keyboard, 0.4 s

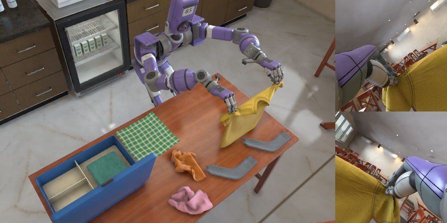R 356 1119 957, 43 70 -57, 42 -72 -56, 0, tips 16 40 125, 22 52 126, 5 49 126, -12 47 122. L 620 1118 1158, 43 70 -57, -42 72 55, 0, tips 17 -37 126, 22 -51 126, 9 -51 126, -12 -47 122. Base. Camera 1486, 3 77 64, 100 -3 0

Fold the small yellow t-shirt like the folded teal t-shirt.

R> d7 r21 s11 k3 l2 L> d7 r21 s12 k3 l2
